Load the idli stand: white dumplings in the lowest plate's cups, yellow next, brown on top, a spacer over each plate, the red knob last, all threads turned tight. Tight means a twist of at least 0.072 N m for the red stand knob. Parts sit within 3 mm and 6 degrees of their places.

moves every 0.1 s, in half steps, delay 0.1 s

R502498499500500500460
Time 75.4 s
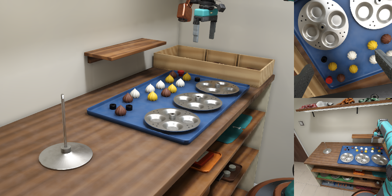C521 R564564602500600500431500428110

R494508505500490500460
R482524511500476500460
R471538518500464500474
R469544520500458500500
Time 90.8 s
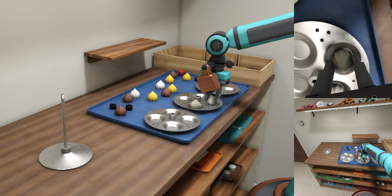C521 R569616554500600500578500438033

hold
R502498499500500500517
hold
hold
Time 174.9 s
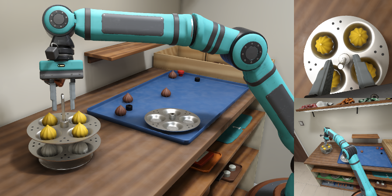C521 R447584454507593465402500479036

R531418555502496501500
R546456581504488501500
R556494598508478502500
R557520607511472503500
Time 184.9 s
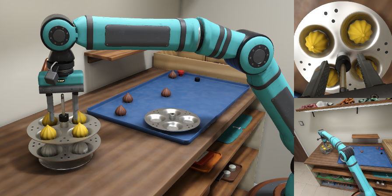C521 R447593454500600500402500479050

R503396503
R506388508500496500500
R514412523500482500500
R521448540500468500500
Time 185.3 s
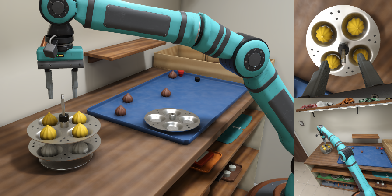C521 R447575455500600500403500477050

R528480552500460500500
R529500555500458500500
R529514555500458500500
R527518556500456500500
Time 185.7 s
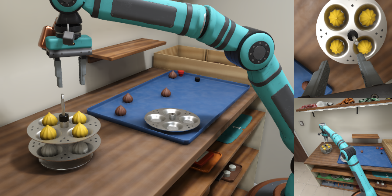C521 R451572464500600500412500453050

R527520554502456501500
R527522554502458501500
R527524554500458500500
R527524554499458502500
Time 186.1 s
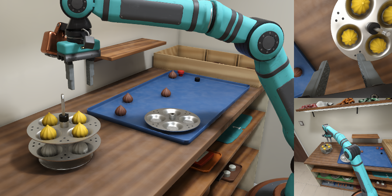C521 R456577474500600500428501431050

R527524554499458502500
R528522552499458502500
R528522552500458500500
R528522552500458500500
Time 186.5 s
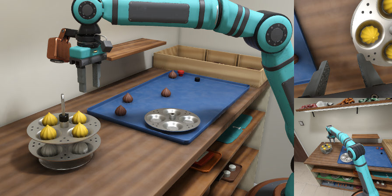C521 R460582484500600500450500413050

R527524554502458501500
R527522554500458500500
R525522554500458500500
R525524554500458500500
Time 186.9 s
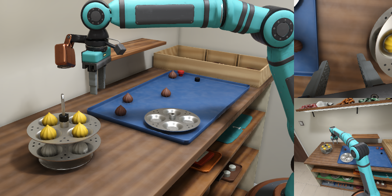C521 R465587495500600500475500403050

R528524552502458501500
R527524554500458500500
R527524554500458500500
R525522554500456500500
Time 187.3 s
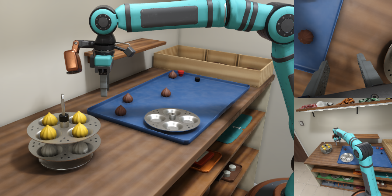C521 R469592505500600500503500400050

R528522552500456500500
R528524552500458500500
R528526552500458500500
R528526552500458500500
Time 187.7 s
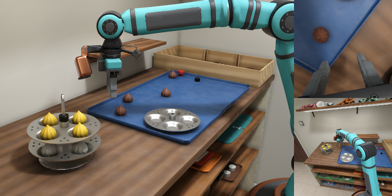C521 R474597515500600500531500405050

R524528551500458500500
R524530551500458500500
R522536544499458502500
R520536537499462502500
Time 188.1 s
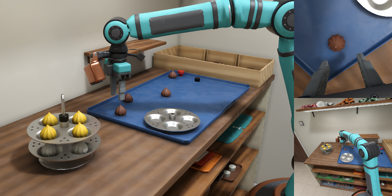C521 R478603524500600500556499417050

R514524523502474501500
hold
hold
hold
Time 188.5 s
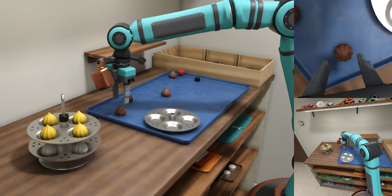C521 R480607528500600500568500426050

R502520499500500500497
R502542499500500500496
R502554499
R502548499499502502497
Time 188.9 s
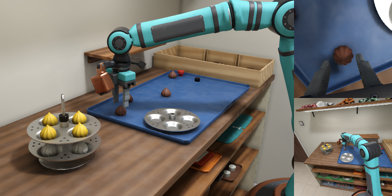C521 R480613528500600500568500426046

R502528499
R504510499500500500497
hold
R502496501500500500497
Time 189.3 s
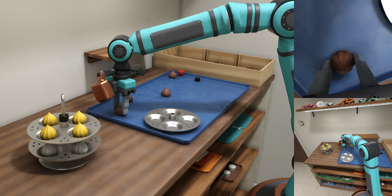C521 R480618528500600500567500426040

hold
hold
hold
R502498499500500500497
hold
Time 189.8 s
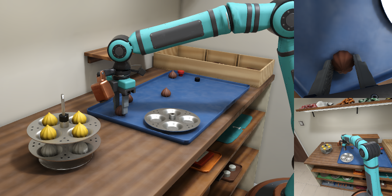C521 R480618528500600500567500426037

hold
hold
hold
R502498501500500500497
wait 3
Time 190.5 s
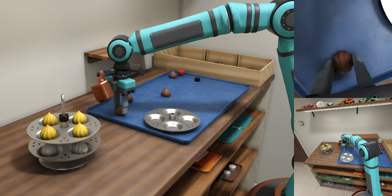C521 R480618528500600500567500426033

R506464500
R513434498
R543416490
R577428482
R604452473
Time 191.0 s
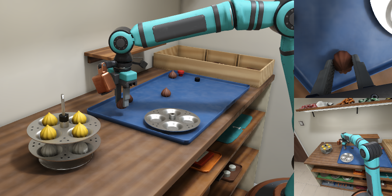C521 R483609527500600500567500426033

R616472470
R618488469
R619492472
R622494470
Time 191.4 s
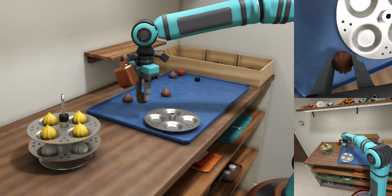C521 R503603522500600500567500426033

R622496470
R620498470
R618504471
R602512475
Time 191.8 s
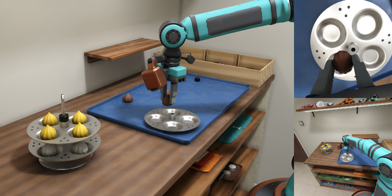C521 R525603517500600500567500426033

R581520481
R547516489
hold
hold
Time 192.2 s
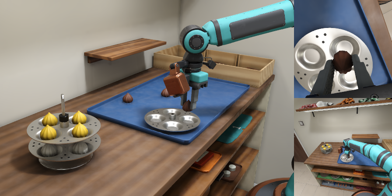C521 R540606513500600500567500426033

R502498499
hold
R502500499
R502518501
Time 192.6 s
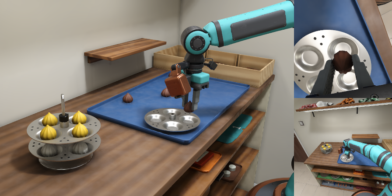C521 R541606513500600500567500426033

R502540501
R502552501
R504548501
R504528501
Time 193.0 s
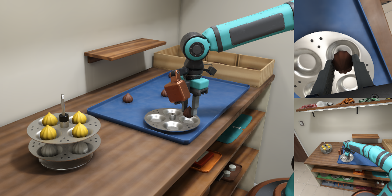C521 R541612513500600500567500426033

hold
hold
hold
R500498500499500502517
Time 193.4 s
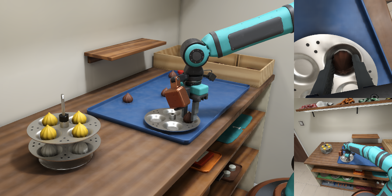C521 R541616513500600500567500426033

hold
hold
hold
R503480505
R500448513
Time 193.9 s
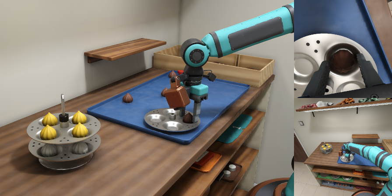C521 R541616513500600500567500426050

R495430538
R486436575
R478458606
R473478623
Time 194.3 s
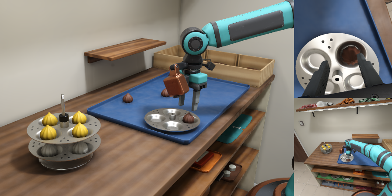C521 R539607519499600500567500426050

R474490628
R474496628
R476496628
R474498628
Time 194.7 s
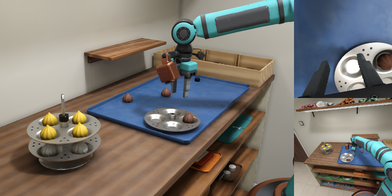C521 R534604542500600499567500426050

R473498630
R473502630
R477508618
R480520600
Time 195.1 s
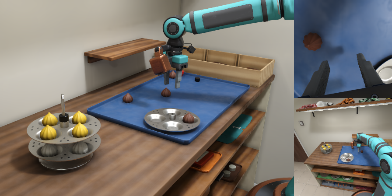C521 R528604566500600499567500426050

R487522569
R493514536
hold
R502498501
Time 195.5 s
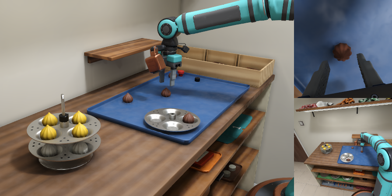C521 R525607581500600499567500426050

hold
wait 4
R501498498
hold
hold
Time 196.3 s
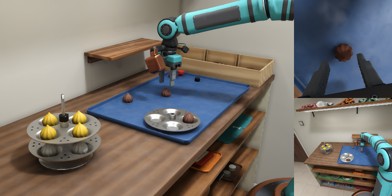C521 R525608581500600500567500426050

hold
R502520501500500500497
R502540499500500500496
R502554499
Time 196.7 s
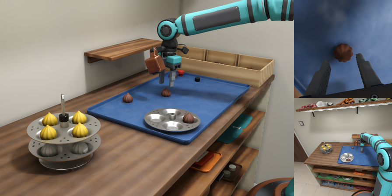C521 R525610581500600500567500426046

R502548499500498500497
R502530499
R502512499500500500497
hold
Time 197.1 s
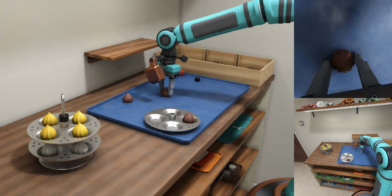C521 R525618580500600500568500426040

R502498501500500500497
hold
hold
hold
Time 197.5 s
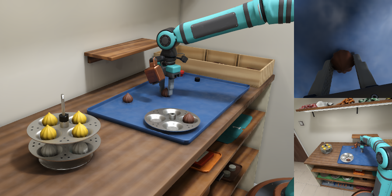C521 R525618580500600500568500426037

R502498499500500500497
hold
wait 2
R504498501500500500497
R504498501500500500496
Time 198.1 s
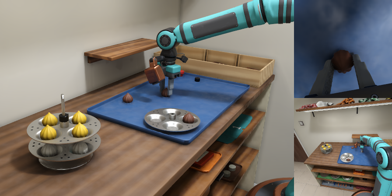C521 R525618580500600500568500426035

R502498501500500500509
hold
hold
hold
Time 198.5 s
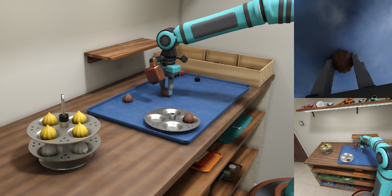C521 R525618580500600500568500426034

hold
hold
R502498499500500500497
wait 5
R502466499
R503436490500498500500
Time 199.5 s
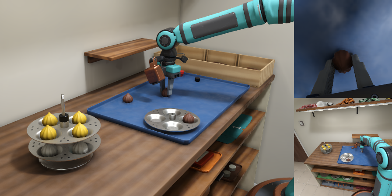C521 R525618580500600500568500426032

R503420461499488502500
R503430430499476502500
R502452403500468500500
R502472390500466500500
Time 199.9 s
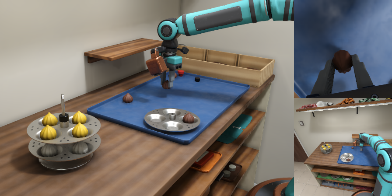C521 R525606574500600500572500431032

R502486384500468500500
R503492382498468499500
R503496382498466499500
R503496382498466499500
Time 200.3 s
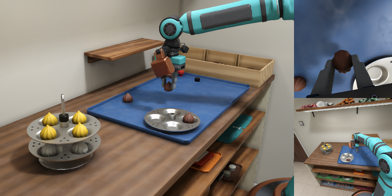C521 R525603553500600501585500448032

R503498382499466502500
R503498382499466502500
R503498382498466499500
R503496382498466499500
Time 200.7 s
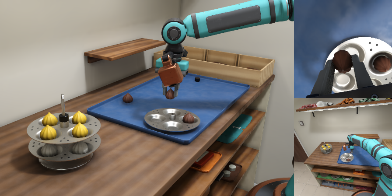C521 R525603531500600501595500468032

R503500382498468499500
R503504386498468501500
R503514401498470501500
R502520423498476499500
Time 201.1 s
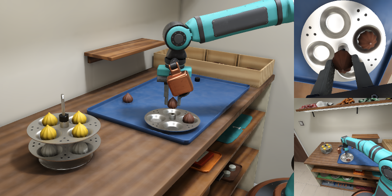C521 R526603509500600501599500489032

R501516454498486499500
R502508480
hold
hold
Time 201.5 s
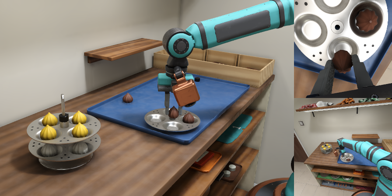C521 R526606499500600500600500500032

hold
R502520501
R502540501
R502552501
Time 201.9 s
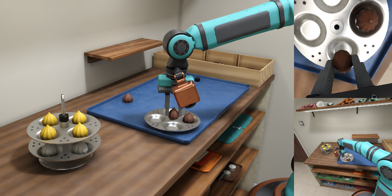C521 R526609499500600500600500500032

R502544501
R504528501
hold
hold
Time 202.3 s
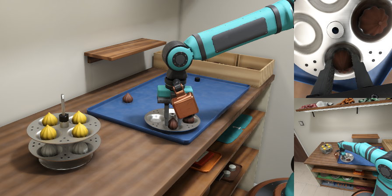C521 R526616499501600500600499500032

hold
hold
R502498499502498501518
hold
hold
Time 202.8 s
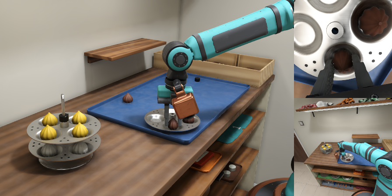C521 R526616499500600500600500500042

hold
R502492501
R498466506
R492440514
R475432541504500501500
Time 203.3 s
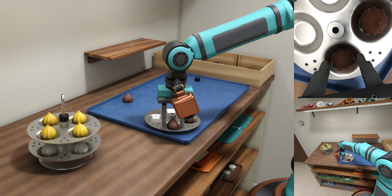C521 R526615499500600500600500501050

R458444569508502500500
R444464589511502499500
R439480598513500500500
R436490600512500502500
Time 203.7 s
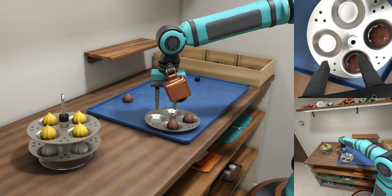C521 R519605510500600504600500500050

R436494602512500502500
R438496602512500502500
R438496602513500500500
R436496602513500500500
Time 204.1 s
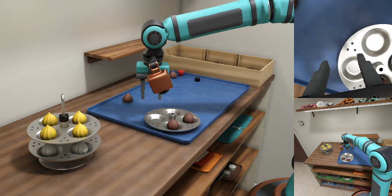C521 R506603528500599511600500500050

R436498600513500500500
R436500602512500502500
R439504598512500502500
R447514586512500502500
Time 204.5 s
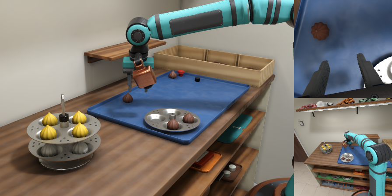C521 R494603547500598518600499500050

R459520567510500501500
R476516537
hold
R501498502
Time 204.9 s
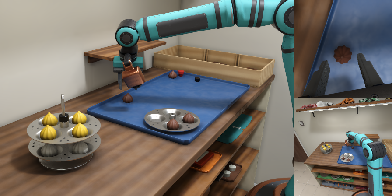C521 R485607560500597523600500500050

hold
hold
R502520499502500501497
R502542499502500501496
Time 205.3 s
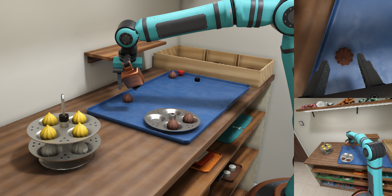C521 R485607561500597524600500500050

R502554499
R502548499500500500497
R504530499
R504512499500500500497
